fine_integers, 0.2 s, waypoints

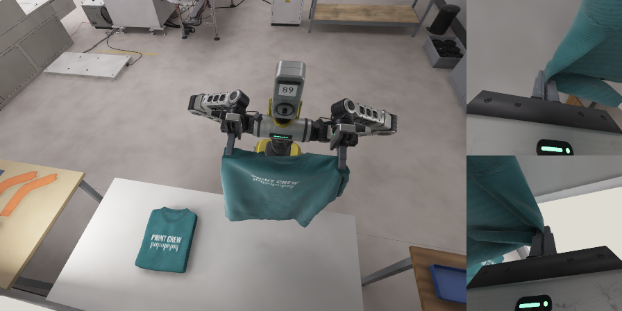R 476 -173 747, 96 1 -26, 26 0 96, 3. L 473 191 746, 96 1 -26, -26 -1 -96, 3. Base. Camera 940 -22 1391, -57 -17 -81, -20 98 -6
47614,-17314,74668,14031,14071,10769,263,47271,19142,74641,-14111,13948,-10717,258,0,0,0

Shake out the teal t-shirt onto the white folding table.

49654,-17300,76468,14004,14090,10764,106,49311,19157,76441,-14070,13930,-10733,0,-1,3,3
